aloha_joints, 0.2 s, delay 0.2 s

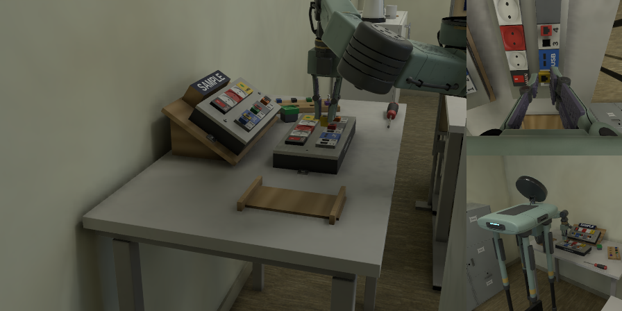R joints -58 100 69 138 68 96 18, 519 -67 117, 1 -1 -100, -98 18 -1, 20. Torso joints 617. Base. Camera 495 1167 464, 18 -92 -35, -98 -19 -1
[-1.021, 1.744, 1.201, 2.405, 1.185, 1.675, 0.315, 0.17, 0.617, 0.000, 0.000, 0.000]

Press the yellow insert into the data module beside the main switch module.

[-1.066, 1.726, 1.231, 2.437, 1.213, 1.667, 0.301, 0.08, 0.617, 0.000, 0.000, 0.000]
